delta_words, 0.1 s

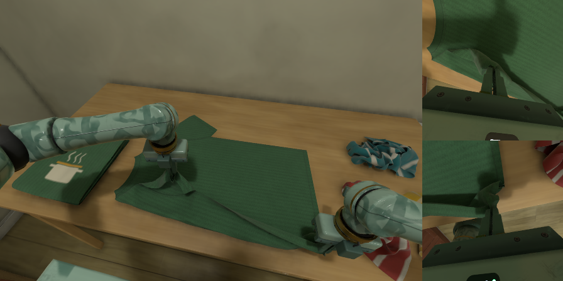R 286 525 111, -2 100 -8, 98 0 -21, 3. L -121 486 319, -1 100 4, 100 1 -1, 4. Base. Head 12 48. Camera 1409, 0 74 67, 100 0 0

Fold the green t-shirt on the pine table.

R right 4 down 6 away 17 tipnear 4 tipleft 1 close 3 L right 1 down 17 away 16 tipnear 5 cw 8 open 1 B500500500 E501500
